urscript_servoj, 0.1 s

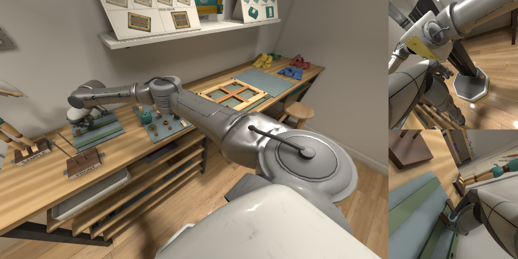R joints 84 18 -75 54 94 -39 -51, 839 84 41, 47 0 -88, 1 100 0, 1, tips 16 38 135, 17 63 135, 7 47 80, -11 43 72. L joints 14 91 19 132 152 -104 -72, 306 362 218, 0 0 -100, 71 71 0, 104, tips 9 10 133, 25 -112 135, 6 -113 135, -11 -113 131. Torso joints 586. Base. Head -38 46. Camera 118 -47 506, 54 -43 -72, -62 -78 0
servoj([1.4622, 0.3203, -1.3174, 0.9446, 1.6426, -0.6884, -0.8965]) # right
rq_move(252) # right
set_thumb([0.016, 0.038, 0.135]) # right
set_index([0.017, 0.063, 0.135]) # right
set_middle([0.007, 0.047, 0.080]) # right
set_ring([-0.011, 0.043, 0.072]) # right
servoj([0.2485, 1.5948, 0.3299, 2.2966, 2.6546, -1.8222, -1.2566]) # left
rq_move(0) # left
set_thumb([0.009, 0.010, 0.133]) # left
set_index([0.025, -0.112, 0.135]) # left
set_middle([0.006, -0.113, 0.135]) # left
set_ring([-0.011, -0.113, 0.131]) # left
set_torso([0.586])
set_base([0.000, 0.000, 0.0000])
set_head([-0.6685, 0.8001])

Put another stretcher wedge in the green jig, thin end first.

servoj([1.4626, 0.3072, -1.3068, 0.9150, 1.6539, -0.6962, -0.9222]) # right
rq_move(236) # right
set_thumb([0.015, 0.032, 0.135]) # right
set_index([0.016, 0.069, 0.135]) # right
set_middle([0.007, 0.047, 0.081]) # right
set_base([0.000, 0.000, 0.0002])
